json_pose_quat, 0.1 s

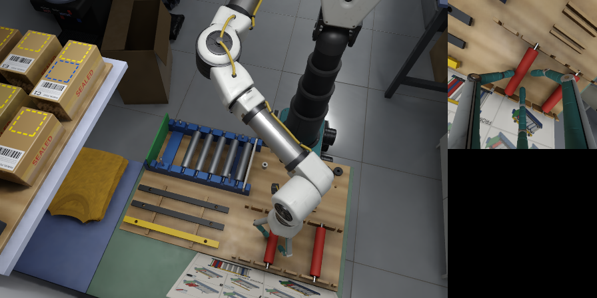R 659 -47 834, 0 0 -100, 1 100 0, 43, tips 0 -28 199, 25 14 199, -24 14 199. Base. Camera 921 -117 1765, -47 -14 -87, -26 96 -2
{"arm": {"position": [0.659, -0.047, 0.834], "rotation": [0.002, 0.006, 1.000, 0.000], "gripper": 0.043, "thumb": [0.000, -0.028, 0.199], "index": [0.025, 0.014, 0.199], "middle": [-0.024, 0.014, 0.199]}, "base": [0.000, 0.000, 0.000]}

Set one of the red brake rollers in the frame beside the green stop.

{"arm": {"position": [0.658, -0.048, 0.811], "gripper": 0.044, "index": [0.024, 0.015, 0.200], "middle": [-0.024, 0.014, 0.200]}}
